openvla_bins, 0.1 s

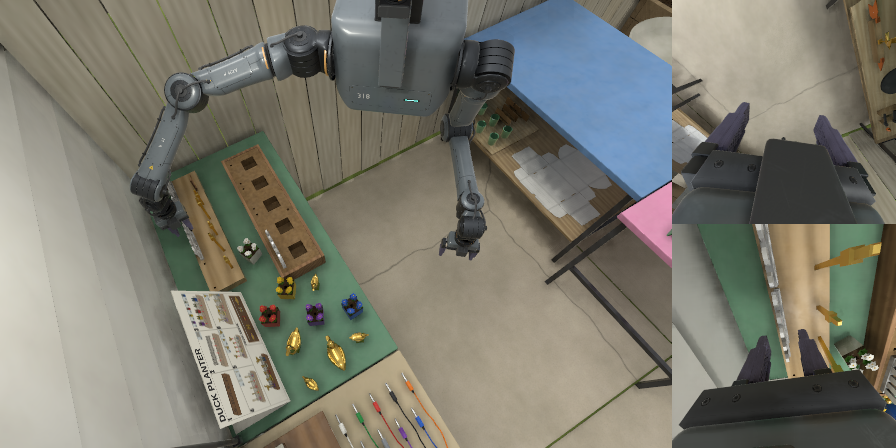R -543 16 1338, 6 46 89, 87 -46 18, 40. L 432 106 1359, 6 46 88, -98 -14 14, 94. Base. Camera 2117, -6 -46 -89

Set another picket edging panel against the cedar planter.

127 129 131 128 128 128 108 128 128 128 128 128 128 255 128 128 128
